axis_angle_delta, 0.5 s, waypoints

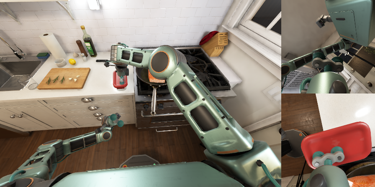R 637 90 1044, 6 13 -99, 100 6 7, 0. L 335 96 1070, -33 -47 82, -49 -66 -57, 40. Camera 126 -5 1552, 61 -5 -79, -7 -100 0

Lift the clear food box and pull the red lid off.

right position: -8.8 -0.1 7.0; rotation: 0.05 -0.01 1.00 13.7
left position: -0.1 0.1 -0.1; rotation: -0.77 0.59 -0.24 19.1
